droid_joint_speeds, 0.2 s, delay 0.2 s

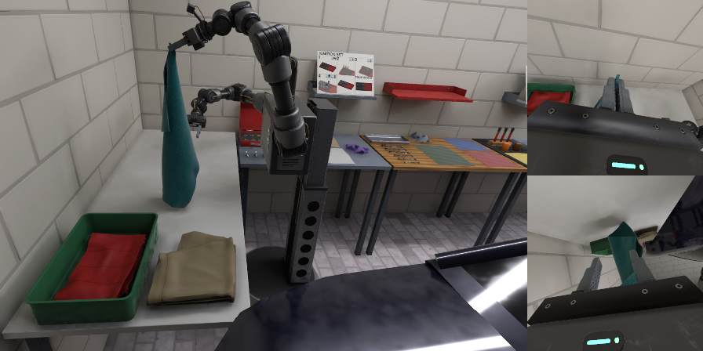R joints 85 69 -85 113 -39 29 68, 494 -245 1026, 14 84 -53, -99 17 0, 50. L joints 162 16 -103 91 -71 12 -19, 524 84 1491, 87 -15 -47, -17 -99 -1, 4. Torso joints 707. Base. Camera 346 1347 1626, -14 -87 -46, -99 12 7

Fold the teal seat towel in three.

[0.00, 0.00, 0.00, 0.00, 0.00, 0.00, 0.00, 0.54, 0.00, 0.00, 0.00, 0.00, 0.00, 0.00, 0.00, 0.97, 0.000, 0.000, 0.000, 0.00]
